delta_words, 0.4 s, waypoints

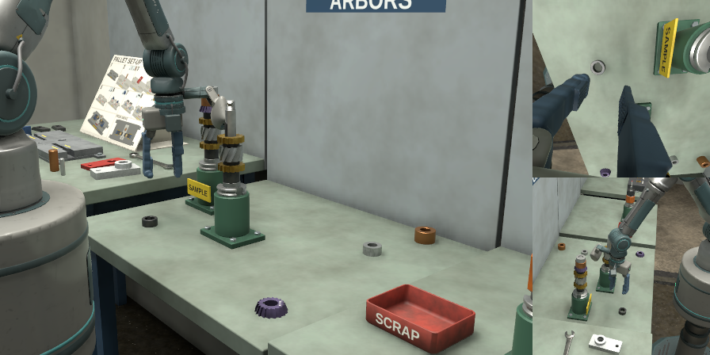R -208 349 1364, 4 100 1, 95 -4 31, 49. Base. Camera 473, 0 26 97, 100 0 0

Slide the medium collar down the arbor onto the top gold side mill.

R left 39 down 74 near 7 tipaway 0 B500500500
